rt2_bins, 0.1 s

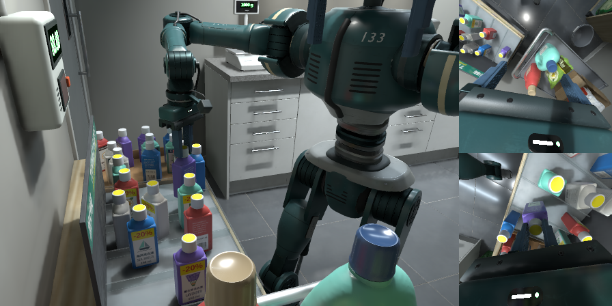R 386 -246 169, 0 -1 -100, 96 27 0, 26. L 437 199 480, 0 0 -100, 0 100 0, 110. Base. Camera 834 409 529, -61 -67 -42, -74 67 1

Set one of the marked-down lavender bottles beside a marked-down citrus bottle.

0 128 128 128 128 128 128 216 128 128 128 128 128 128 0 128 128 128
